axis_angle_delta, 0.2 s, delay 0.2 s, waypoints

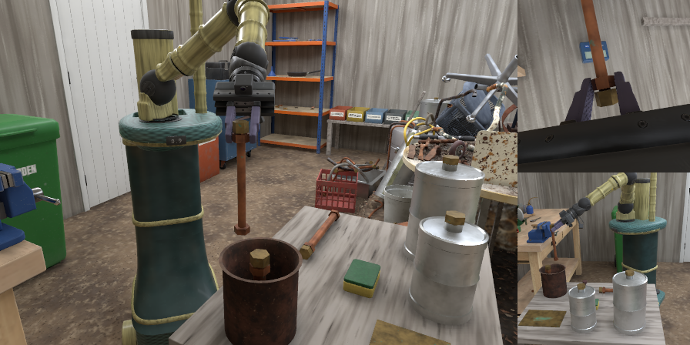R 721 117 372, 80 -29 -53, 34 94 0, 29. Camera 1297 -24 500, -91 27 -31, 29 96 0

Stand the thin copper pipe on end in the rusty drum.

position: 1.1 -0.3 0.1; rotation: -0.23 -0.97 0.08 0.3; gripper: 0.0
